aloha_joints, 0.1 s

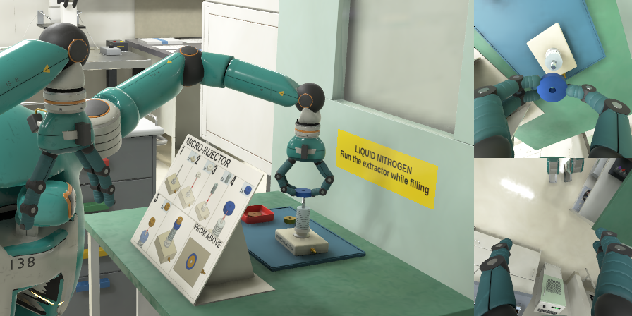R joints 107 56 -51 110 116 -111 -5, 354 -114 326, 0 0 -100, 0 100 0, 126, tips 0 -75 146, 12 74 147, -12 74 147. L joints 85 118 -93 85 -69 78 8, 294 657 147, 0 0 -100, 90 43 0, 33, tips 0 26 129, 12 -24 130, -12 -24 130. Torso joints 476. Base. Camera 1189 -831 696, -57 78 -26, 80 60 3
[1.483, 2.052, -1.619, 1.492, -1.204, 1.356, 0.148, 0.26, 0.000, 0.026, 0.129, 0.012, -0.024, 0.130, -0.012, -0.024, 0.130, 1.860, 0.982, -0.884, 1.926, 2.023, -1.935, -0.081, 1.00, 0.000, -0.075, 0.146, 0.012, 0.074, 0.147, -0.012, 0.074, 0.147, 0.476, 0.000, 0.000, 0.000]

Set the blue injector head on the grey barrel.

[1.468, 2.049, -1.630, 1.454, -1.198, 1.349, 0.108, 0.14, 0.000, 0.022, 0.128, 0.012, -0.020, 0.128, -0.012, -0.020, 0.129, 1.860, 0.982, -0.884, 1.926, 2.023, -1.935, -0.081, 1.00, 0.000, -0.075, 0.146, 0.012, 0.074, 0.147, -0.012, 0.074, 0.147, 0.476, 0.000, 0.000, 0.000]
